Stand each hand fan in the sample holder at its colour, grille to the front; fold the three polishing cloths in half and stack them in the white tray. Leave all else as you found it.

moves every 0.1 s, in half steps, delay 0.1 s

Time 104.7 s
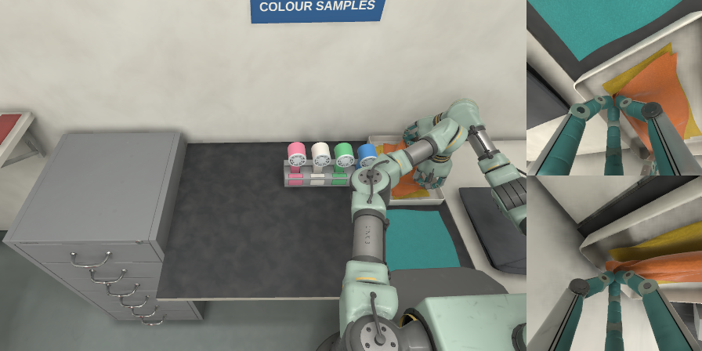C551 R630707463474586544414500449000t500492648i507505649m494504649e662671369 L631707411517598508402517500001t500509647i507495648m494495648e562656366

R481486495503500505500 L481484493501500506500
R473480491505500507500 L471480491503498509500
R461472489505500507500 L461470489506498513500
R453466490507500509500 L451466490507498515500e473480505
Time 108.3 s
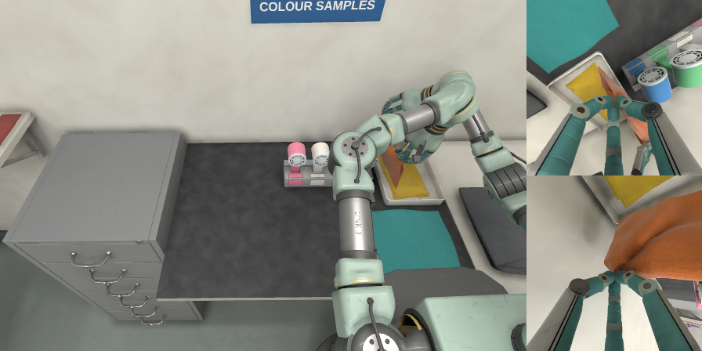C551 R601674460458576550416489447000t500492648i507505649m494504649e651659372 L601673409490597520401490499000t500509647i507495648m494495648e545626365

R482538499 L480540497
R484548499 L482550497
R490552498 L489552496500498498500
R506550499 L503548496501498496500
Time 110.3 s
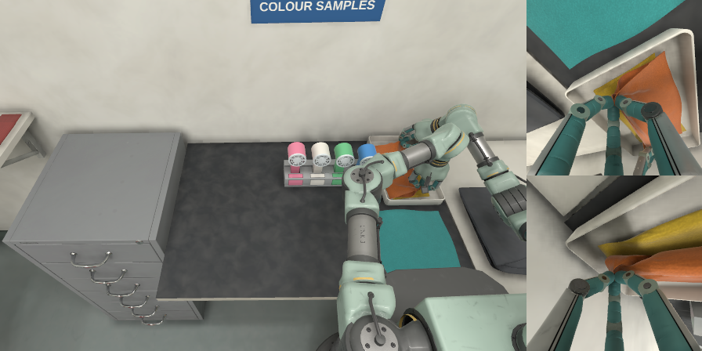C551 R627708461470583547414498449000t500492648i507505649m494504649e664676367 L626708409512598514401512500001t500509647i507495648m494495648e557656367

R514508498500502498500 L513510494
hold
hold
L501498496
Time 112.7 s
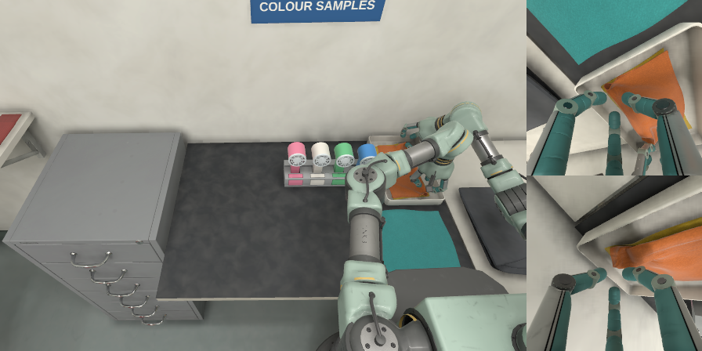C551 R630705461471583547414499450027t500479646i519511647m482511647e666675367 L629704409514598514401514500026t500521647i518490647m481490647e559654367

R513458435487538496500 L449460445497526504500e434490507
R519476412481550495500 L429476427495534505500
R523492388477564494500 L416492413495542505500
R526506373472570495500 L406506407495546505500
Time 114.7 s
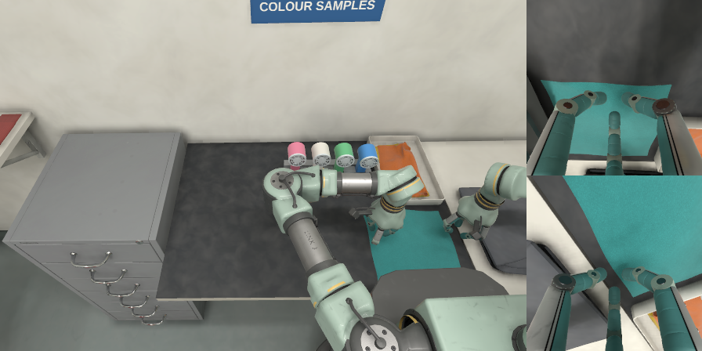C551 R639707367498600501448498585026t500479646i518511647m482510647e708658352 L580707365503600499448502586026t500521647i518490647m481490647e508651362

hold
L498498498
R498498498
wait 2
R498498500
L500498500
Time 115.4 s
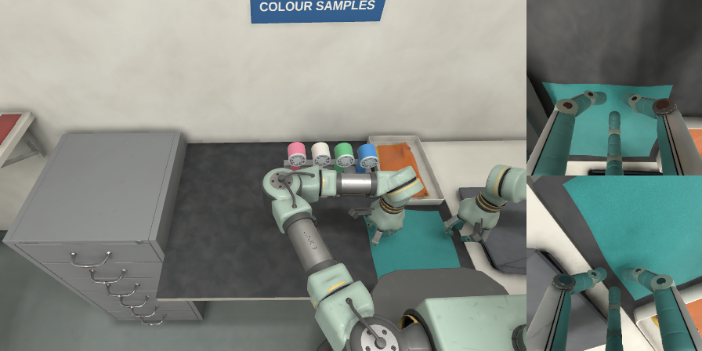C551 R639708366498600500449499586026t500479646i518511647m482510647e708658351 L580707364503600499449502586026t500521647i518490647m481490647e508651362

R498500500
hold
R498498500 L500498498
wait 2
R501508496t500497500i503501500m497501500 L498510498t500502500i502499500m499499500
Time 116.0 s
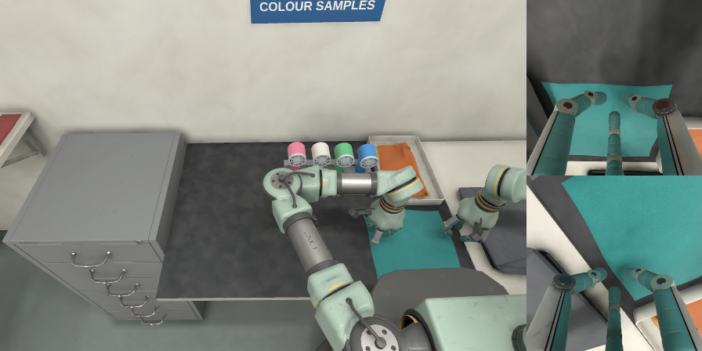C551 R639708366498600500449499586026t500479646i518511647m482510647e708659351 L580707365503600499449502586026t500521647i518490647m481490647e508651362

R501520492500502500500t500489500i510505500m490506500 L499522496502502500500t500511500i509495500m491495500
R502536488t500489500i510505500m490506500 L499540496t500512500i510494500m490494500
R502544488t500492500 L499548496
R502544490e504546489 L499548496
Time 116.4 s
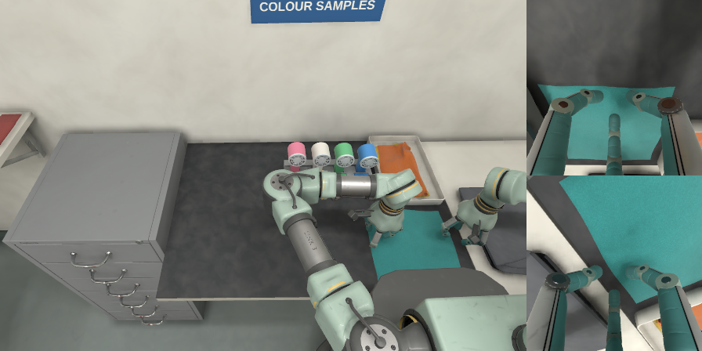C551 R639711365498600500450499586043t500470647i525514647m475515647e708661351 L580710365502600500450501586042t500530647i525486647m475486647e508653362

R501538492 L498540498
R501526496 L498528498
R500516498 L498518498
R498508498 L498508498
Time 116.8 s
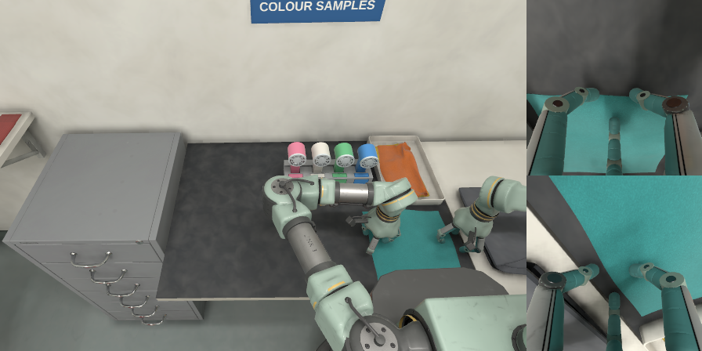C551 R640718364498600500450499586050t500467647i528516647m472516647e709667349 L580718364502600500450501586050t500533647i529484647m471484647e508658361

hold
R498502498
hold
hold
R496502499t500504500i496498500m504498500 L502502498t500495500i496502500m505503500
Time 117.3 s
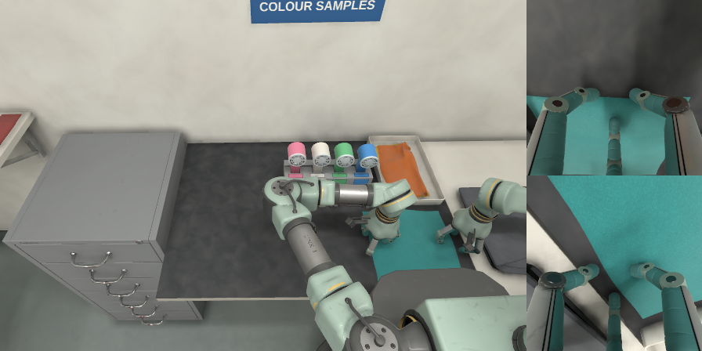C551 R640718364498600500450499586050t500467646i528516647m472517646e709668349 L580718364502600500450501586050t500533647i528484646m471484647e508659361

R492502499 L504502499
R490502498t500505500 L508502499500502498500t500495500m505503500
R488502498t500505500i496497500m504498500 L510502500t500495500i495502500m506503500
R488502498t500505500i496497500m504498500 L510502500t500495500
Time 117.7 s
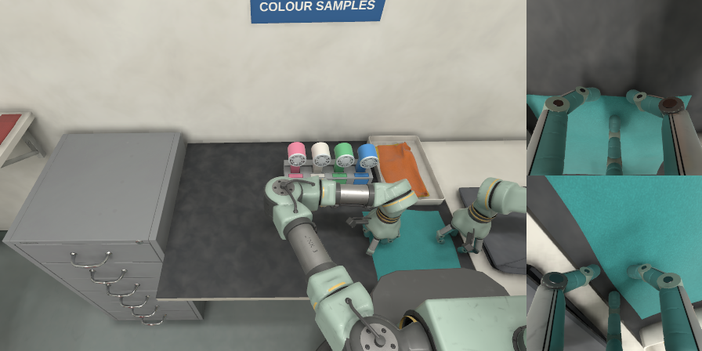C551 R639718364498600500450499586043t500469647i525514647m475515646e708667349 L580718364502600500450501587043t500528647i528485647m475486647e509659362

R486502500t500506500i496497500m504498500 L510504500t500495500i499499500m506503500
R486502500502502502500t500506500i496497500m504498500 L510504500t500495500m506503499
R486502500t500506499i496497500m504497500 L511504498t500495500m506503499
R486502498t500507499i496498500m504497500 L511504498t500495500m506503500
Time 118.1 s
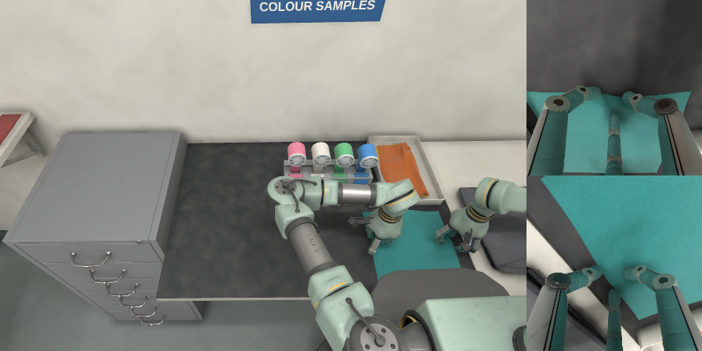C551 R638718364498600500450499587034t500472647i520511647m479512647e707667351 L582718364503600500451502587035t500522647i529487647m481489647e510659362

R486502498i495498500m504497500 L511504498t500495500m505503500
R488502498t500506500i495498500m504498500 L511504498t500494500i498498500m505503500
R488502498t500505500i496498500m505498500 L511504496t500494500m505503500
R488502498t500505500i496498500m505498500 L511504496500500500500t500494500m505503500
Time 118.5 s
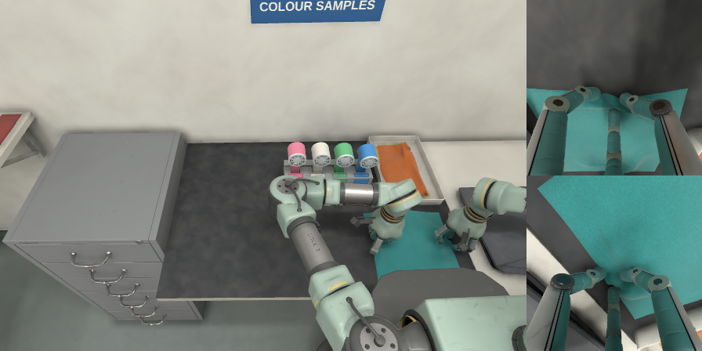C551 R636718364498600500451499587023t500478647i515508647m483509647e706667352 L583718365503600500450501587027t500517647i529485647m487492647e512659363

R486502498t500506500i495497500m505498500 L511504496t500494499m505504499
Rt500506500m505497500 Lt500493499m505504499
R492502499t500506500i495497500m505497500 L505502497t500493499m505503500
Rt500507500i495497500m505497500 Lt500494500
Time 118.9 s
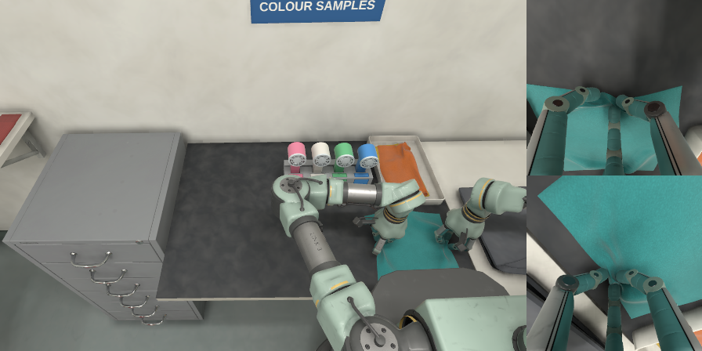C551 R635718364498600500450499587013t500482647i510506647m488507647e704667353 L585718364502600500450501587019t500511647i529485646m492495647e513659363

Rt500507499i495497500m505497500 Lt500494499m501501499
Rt500508498i495497499m506497499 Lt500494497i495502499m506504497
Rt500508499i494497499m507497499 Lt500488493i486508495m515509491
R498502498t500505499i498500499m503500499 Lt500482490i479512491m522514485
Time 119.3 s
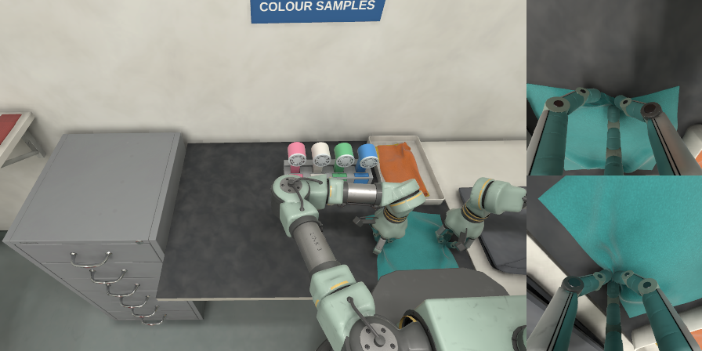C551 R634718364498600500451498587005t500487648i507502648m491503648e704667353 L585718365503600500450501587016t500509647i525486646m493494647e513659363

Rt500510496i489495494m512495494 Lt500481489i481511491m524515483
Rt500517491i480490487m521490487 Lt500481489
Rt500521488i474486481m527486481 Lt500481489i495503498m523517482
hold
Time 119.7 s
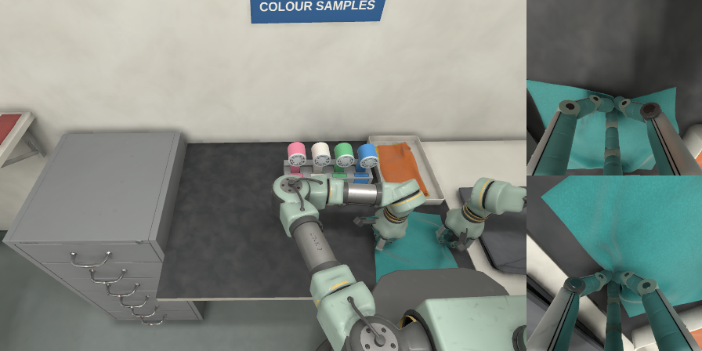C551 R634718364497600500451498587003t500488648i506503648m491504648e704667353 L585718365503600500450501587001t500507646i508494639m495492647e513659363

R498500498 L497498495
R502490498 L495488495m523518482
R506476499 L490474496
R513454498 L484452497i497504498
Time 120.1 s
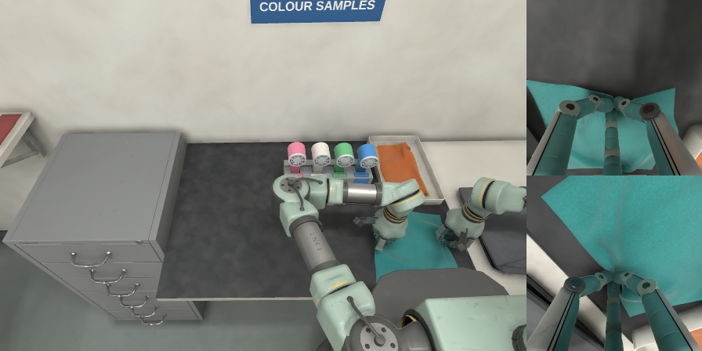C551 R635718364497600500451498587003t500488648i506503648m492504648e704667353 L585718364503600500450501587001t500506647i508494639m496492647e513659363

R517438497 L480438497m523519482
R517438497e511458498 L480438497t500481489i496504498
R515450496 L484452497
R511468498 L488470498
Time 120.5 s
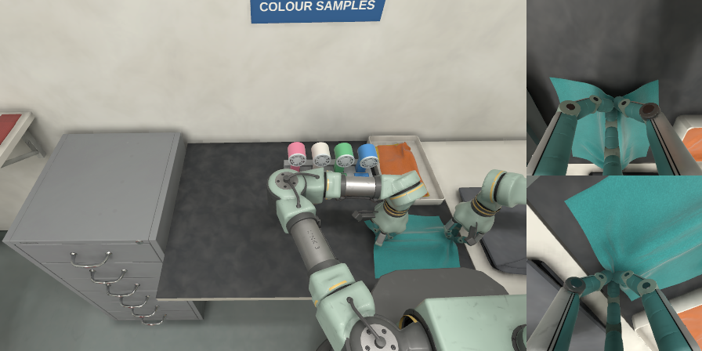C551 R637709364497600501450498587003t500488648i507503648m492504648e707660352 L583709364503600500451501587001t500506647i507494640m496492648e511653363

Rm526486481 Lm524520481
Lt500481488i496505497
hold
hold
R502490500 L494490497
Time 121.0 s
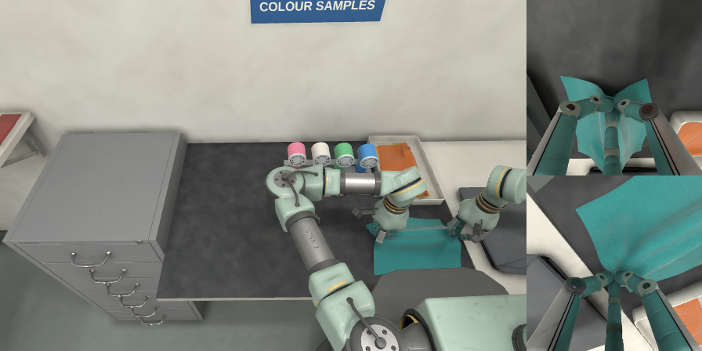C551 R637706364496600500450498587002t500490647i507504649m493504648e707658352 L582707364503600500451501587001t500506647i507493640m496491648e510651363

R500480500 L496480497
R498460500 L498460498
R498442500 L500442498
R496418499 L502418498
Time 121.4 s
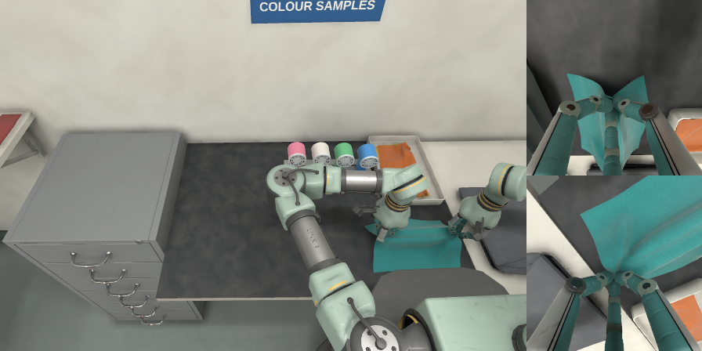C551 R637703364496600500451498587002t500490647i507504649m493504648e707656352 L582703364503600500450501587001t500506647i507494640m496491648e510649363

R494402499 L504402499
R491392505500496498500e482416509 L504392499500496500500
R490392512503492496500e480422509 L502392500500494500500
R488406533505486495500 L499406506500486498500
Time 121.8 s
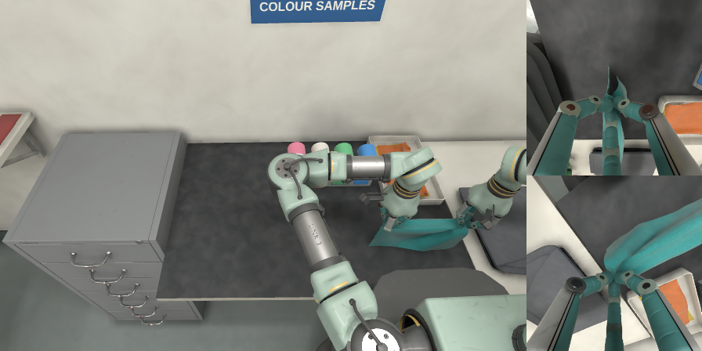C551 R636688365497600501450498586002t500490647i507504649m493504648e706643353 L583688365503600500450501586001t500506647i507494640m496492648e512639363

R487422553508478491500 L498424514502478498500
R483446578510466488500 L496446522503466496500
R477466600515458486500 L495466528505458497500
R472482615519450485500 L495480532505450497500
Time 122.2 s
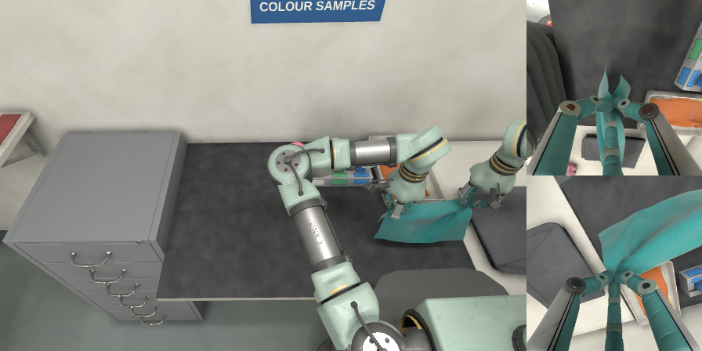C551 R634676374501600505438497579002t500490647i507504648m493504648e701634356 L583676367504600502439501579001t500506647i507494640m496492648e512631361

R469490624521446485500 L496490536505446497500
R466494628525444486500e432530539 L501494539507442495500
R464496630526442488500e433540537 L505496539507442495500
R460498629528442489500 L509496542507442495500t500480489
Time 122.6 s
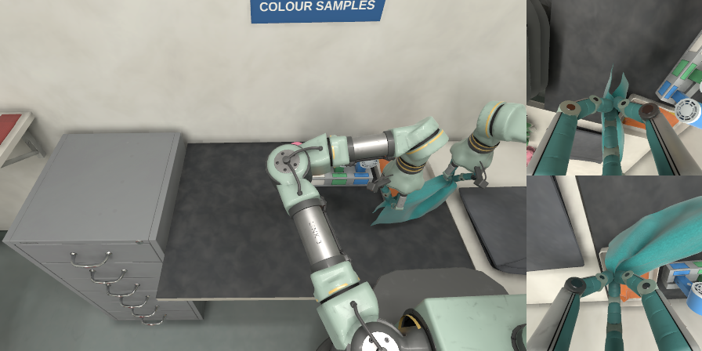C551 R629675395506598517418495557002t500490647i507504648m493504648e691636362 L583675374505600506418501557001t500506647i507494640m497491648e512630361

R456498628528442491500 L513496545507442497500
R452498628529440495500 L516496547509440497500i495505497
R448498627529440497500e410608527 L520496552508440499500m523521481
R446498625531440499500e399614521 L525496557508438499500t500480488
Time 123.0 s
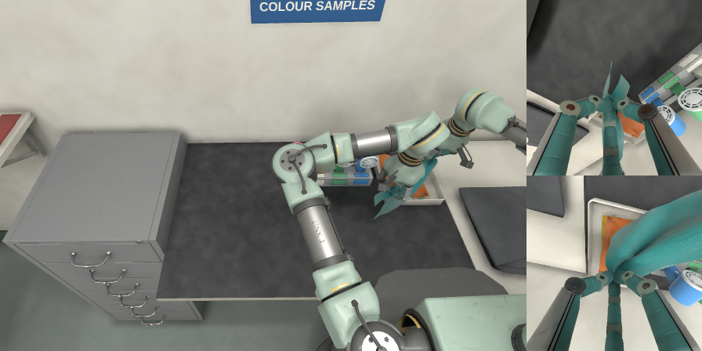C551 R622674417502595532404493525002t500490647i506504648m493504648e679645368 L585674381504599512404501527001t500505647i508493640m498490648e515631362

R445500620530440501500e394604514 L526496559508438499500
R443500618532440503500 L530496564508438499500i494506496
R442502616532438505500 L531496568510438502500
R438502611531438509500 L534496573510438502500
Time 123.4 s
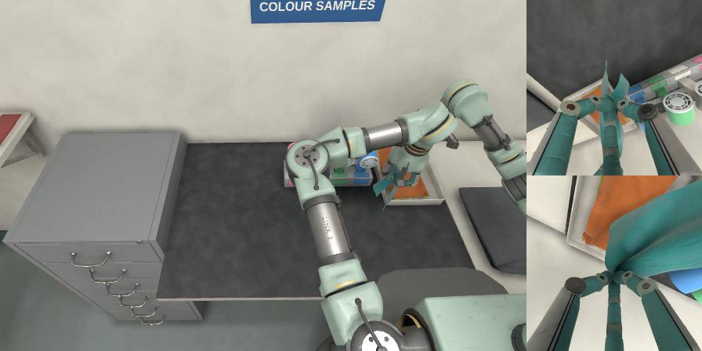C551 R613674435490590543401491495001t500490647i506504648m493504648e664660371 L589674390500599516400500496001t500505647i508494640m498491648e522631364

R439502605531440511500 L534498573510440502500
R446504592527448511500 L531504566508448501500
R455508575525458510500 L525510555506458501500
R467510553519470507500 L518514540504470501500
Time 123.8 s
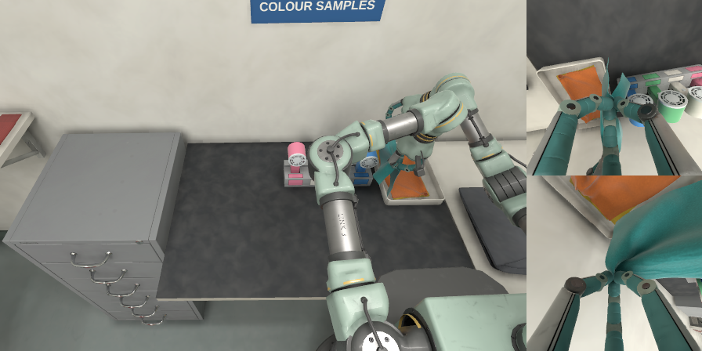C551 R603675453469582549409489461001t500490647i506504648m493504648e653662371 L594674403493598519407500463001t500505647i509495641m498490648e534629366

R476514534513480506500 L512516526504480501500
R487510518 L506514511502488500500
R493508507 L502512502
R498504500502498500500
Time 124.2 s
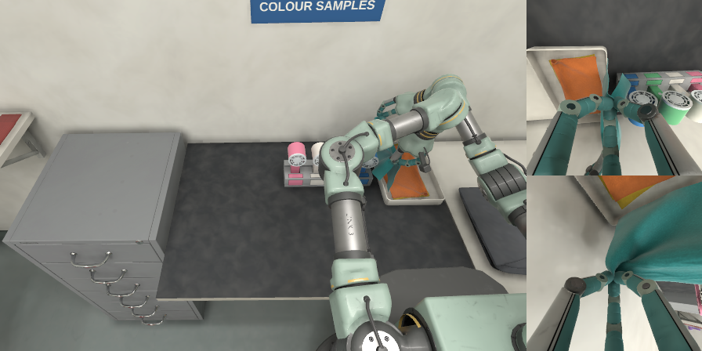C551 R598678460459577549416489447001t500490647i506504648m492504648e648660372 L596677409489597520414501449001t500505647i509495641m498490648e540631367

hold
hold
L501498494
hold
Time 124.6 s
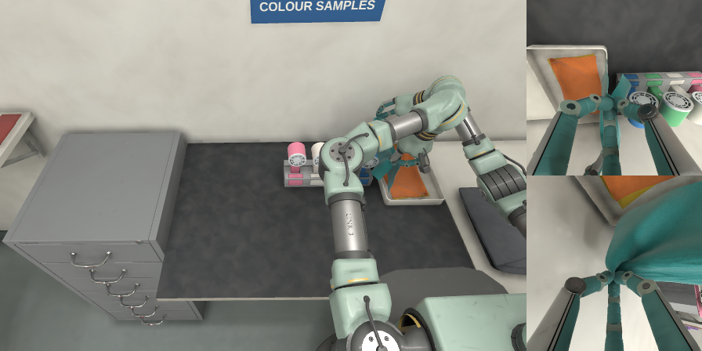C551 R598679461459576549416490446001t500490647i506504648m492504648e648661372 L596678409489597520414501448001t500505647i509495641m498490648e540632367

hold
hold
hold
R501500496 L503504492
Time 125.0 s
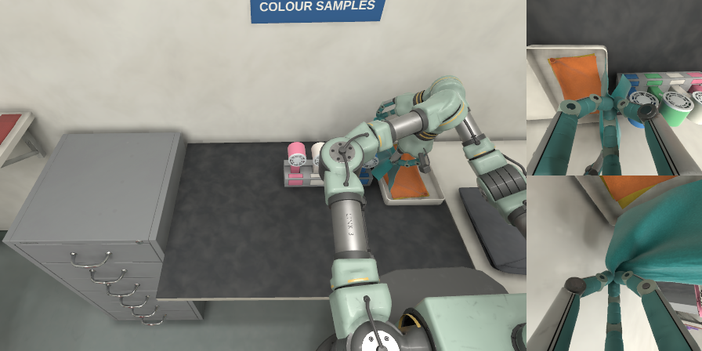C551 R598679461459576549416490446001t500490647i506504648m492504648e648661372 L596678409489597520414501448001t500505647i509495641m498490648e540632367

R503506494502502502500 L506510491498504500500
R507518495 L512522490
R511530496 L516532491498506498500
R519536495 L524538490497504495500
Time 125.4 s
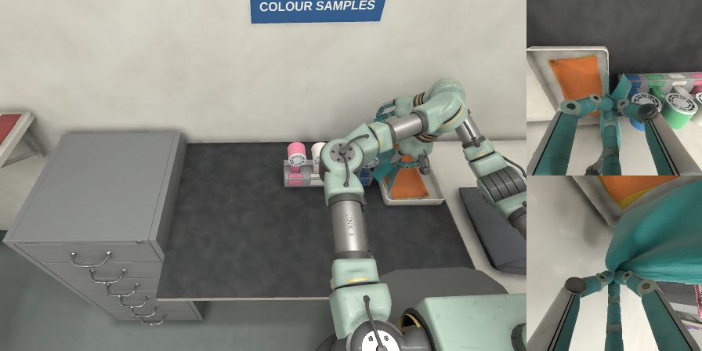C551 R598680461458576550416489446001t500490647i506504648m492504648e649662371 L597679409489597520414501449001t500505647i509495641m498490648e541633367

R529536497500502498500 L532538491497504493500
R541534497499502496500 L540536493495504491500
R549532498499502494500 L548534492496504489500
R553532499497502491500 L552534493496504487500
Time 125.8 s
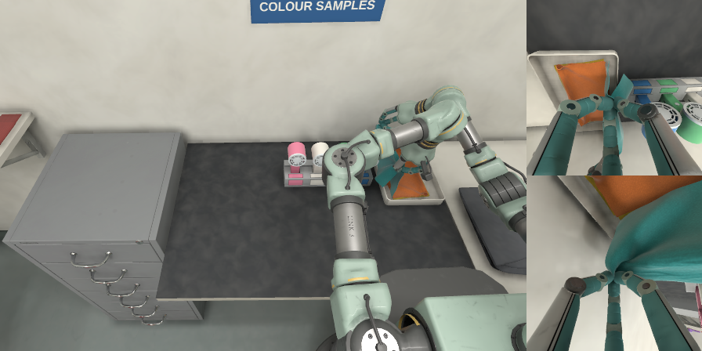C551 R603687460459577550416490447001t500490647i506504648m492504648e652667371 L602686409493598519413503450001t500505647i509495641m498490648e543638368

R555536499497502491500 L554536491496502487500
R553540499497502491500 L554542493496502487500e535556500
R555544499499504492500 L554546491494502487500
R555546499499504494500 L554550491494504487500
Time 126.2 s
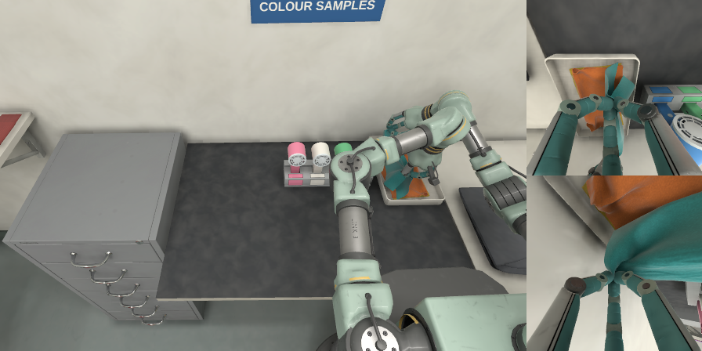C551 R612693461463579549415493447001t500490647i506504648m492504648e656670370 L611693409500598518414508450001t500505647i509495641m498490648e548644368

R553546499499502494500 L554548491494504487500
R553544501499502494500 L552546491496504487500
R549542500497502491500 L550544490496504487500
R547538500 L546540492496504487500
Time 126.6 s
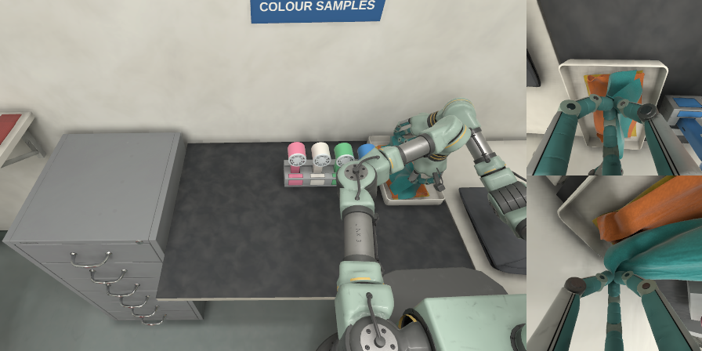C551 R621701461467581548414496448001t500490647i506504648m493504648e661674368 L620701409506599515414513451001t500505647i509495641m499490648e554652368

R543532499499502494500 L544534491496502489500
R537526498499502494500 L536528490495502491500
R529522499 L530522489497502491500
R520514499 L520516489
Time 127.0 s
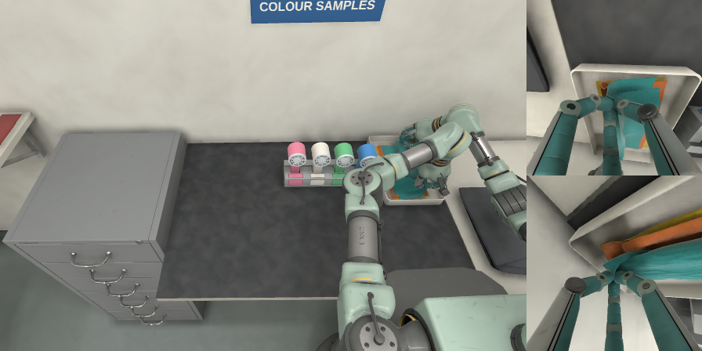C551 R628707461470583547414498449001t500490647i506504648m493504648e664676367 L627706408512598514415517451001t500505647i509495641m499490648e558658367

R512508500500502498500 L514510490
R504502499 L508504491
hold
hold
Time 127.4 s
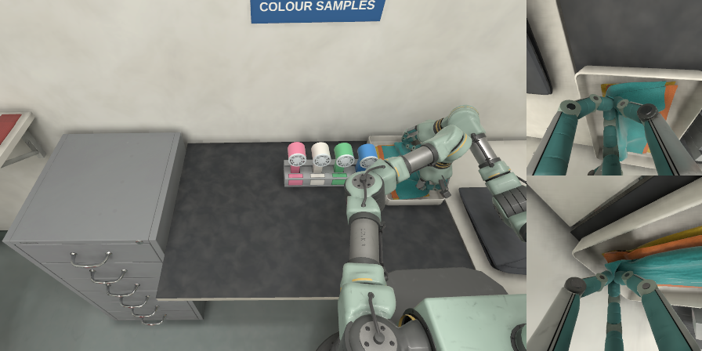C551 R630709461471583547414499449001t500490647i506504648m493504648e665677367 L629709408513598514415519451001t500505647i509494641m499490648e560660366

hold
R506494499 L506498491
R512492500 L510498490
R516492499 L514498490
R516492499 L516498491
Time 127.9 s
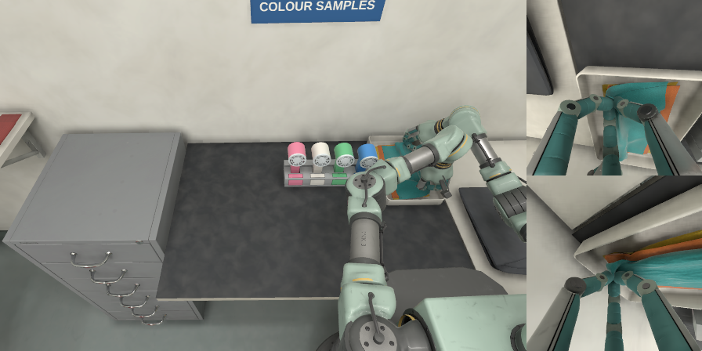C551 R631709461471584547414499449001t500490647i506504648m493504648e666677367 L630709408514598514415519451001t500505647i509494641m499490648e561660366

R513492498
R508492499 L508496491
R504492499 L506496491
L504496490
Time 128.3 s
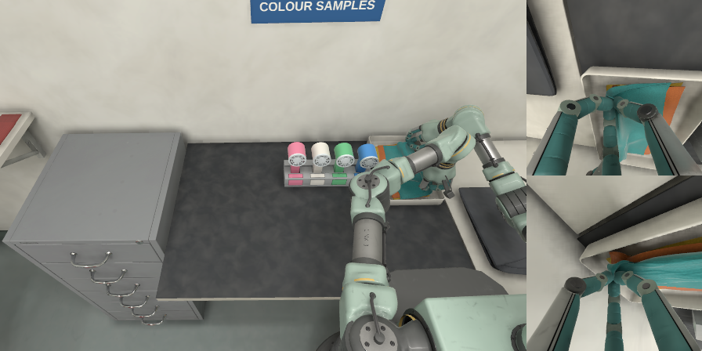C551 R633709461471584547414499449001t500490647i506504648m493504648e667677367 L632709408513598514415518451001t500505647i509494641m499490648e563660365

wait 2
Ri475485481 Lm523521481
Rt500512492i483490487m517490487 Lt500488492i496503499m515516487
Rt500499497i499499495m502499495 Lt500504497i504498503m498506495
Rt500490499i510506498m491506498 Lt500514499i509495505m486499498
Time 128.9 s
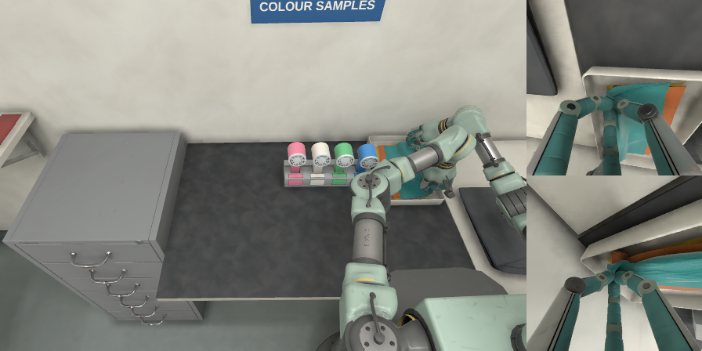C551 R634709461471584547414499449002t500489647i506504648m492504648e667677367 L632709408513598514415519451001t500506647i509494641m499490648e563660365

Rt500489500i512507499m489507499 Lt500515500i509495505m482497500
Rt500490501i512507501m489507501 L499496496498502498500t500513500m483496501
Rt500497501i506503501m495503501 Lt500505500m492498501
Ri502501501 Li501500500m498500500
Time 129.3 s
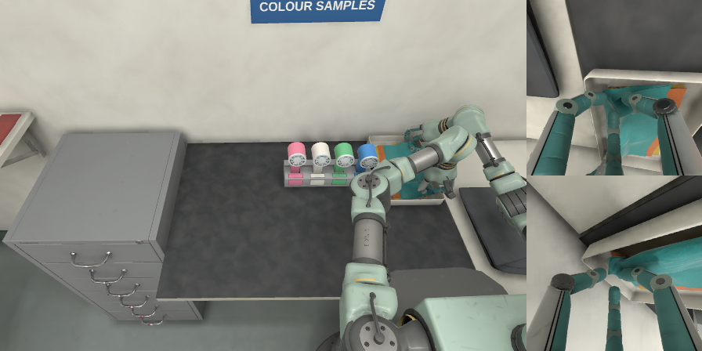C551 R634709461471583547414499450027t500478646i518510646m482511646e667677367 L632709407514598513415518451026t500522646i518490647m482489646e563660365

Lt500499501
hold
R499494496 L498496498t500499500
R499488496 L498488498
R499480496 L498480498
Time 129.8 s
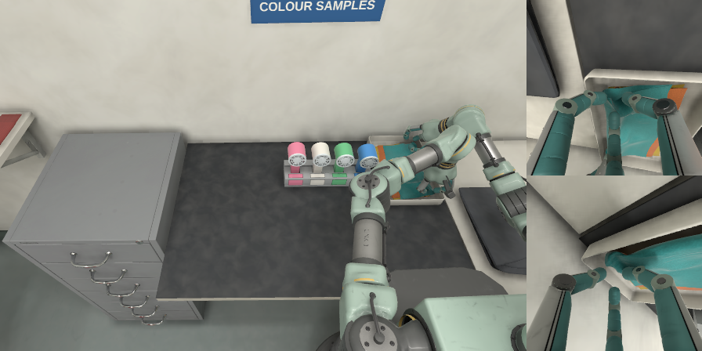C551 R634709461471583547414499450027t500479647i519511647m482511647e667677367 L632709408515598512415519451026t500521647i519490646m481489646e563660365

R499466496 L498466498
R499452496 L497454495
R499434492 L497436493
R498418486 L496420487
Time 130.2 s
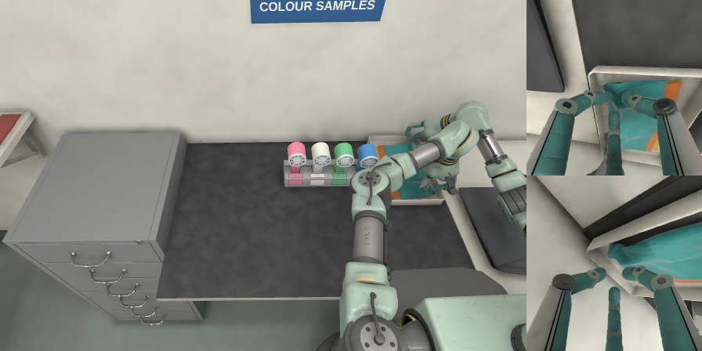C551 R634704461471583548414499450027t500479647i519511647m482511647e667675367 L632704407515598512415519452026t500521647i519490646m481489646e563657366

R498404473 L498402477
R499394461 L498392465
R499386449 L498386453
R498388441 L495388444
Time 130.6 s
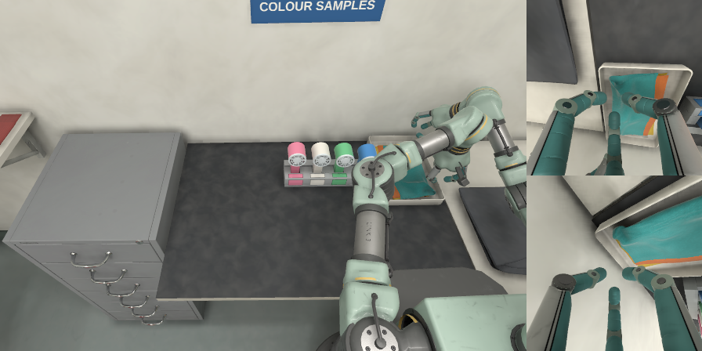C551 R634689457471583548414499450027t500479647i519511647m482511647e669670368 L632689404515598512415519451026t500521647i519490646m481489646e562648366

R500398441 L496398442
R497414445 L495414446
R499436457 L497436459
R497456469 L497454471
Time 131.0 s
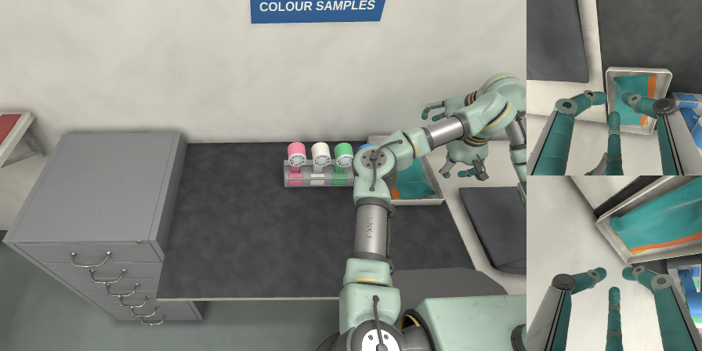C551 R634673448472583548413499450027t500479647i519511647m482511647e674665368 L632673396515598513415519452026t500521647i519490646m481489646e560637366

R499474482 L499474484
hold
hold
L499496496
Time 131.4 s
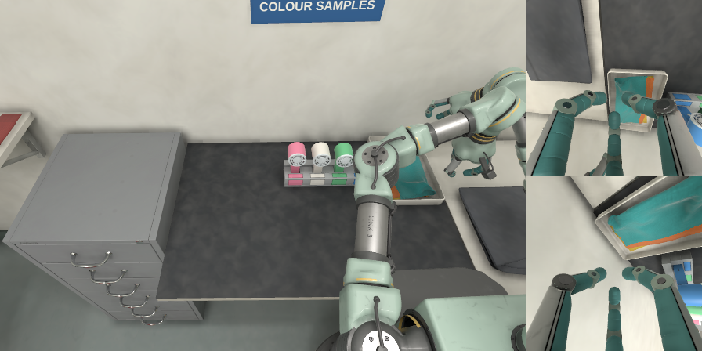C551 R634669446471583548414499450027t500479647i519511647m482511647e676662368 L632669393515598512415519451026t500521647i519490646m481489646e560633365

hold
hold
hold
hold
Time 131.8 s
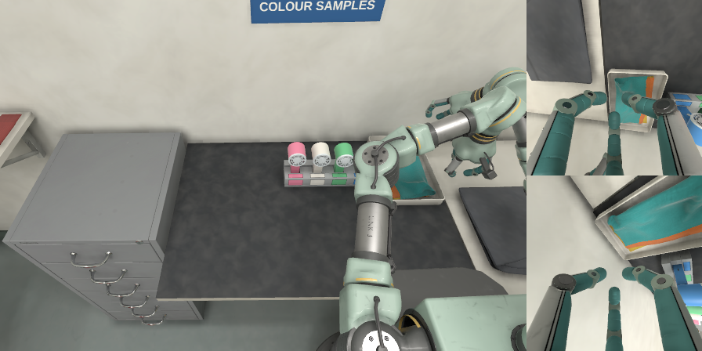C551 R634669446471583547414499450027t500479647i519511647m482511647e676662368 L632668393515598512415519451026t500521647i519490646m481489646e560633365

R497496495
L496498497
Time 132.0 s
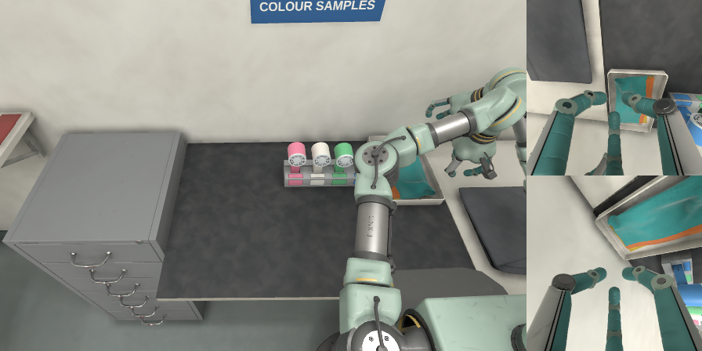C551 R634669446471583547414499450027t500479647i519511647m482511647e676662368 L632668393515598512415519451026t500521647i519490646m481489646e560633365

hold
hold
hold
hold
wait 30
done
